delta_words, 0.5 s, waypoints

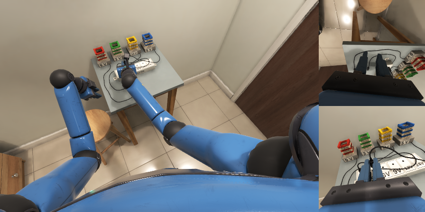R -200 603 639, -28 36 89, 96 2 29, 11. L -323 614 439, 15 91 38, -44 -28 85, 26. Camera 1501, 0 86 51, 100 0 0

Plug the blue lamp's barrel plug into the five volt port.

R left 10 down 23 away 9 tipaway 2 ccw 1 close 11 L right 0
